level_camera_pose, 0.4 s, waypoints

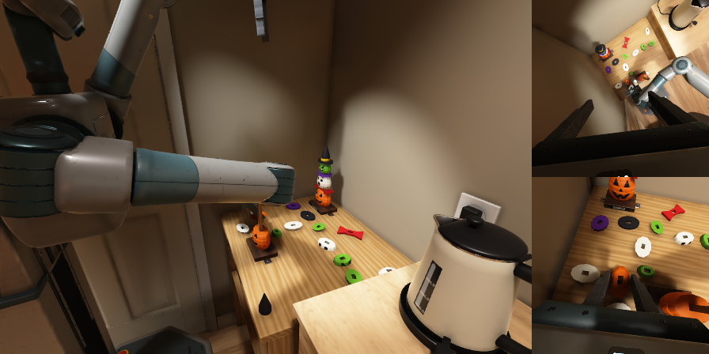R -44 515 861, 53 83 19, 33 0 -94, 47. L -4 -136 914, 7 100 -1, -9 0 -100, 128. Base. Camera 577, -1 38 93, 100 3 0
R489629465553583519533500406047 L499466479507600499491500400128 B500500500

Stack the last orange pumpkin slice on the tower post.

R490591458538583540573500432041
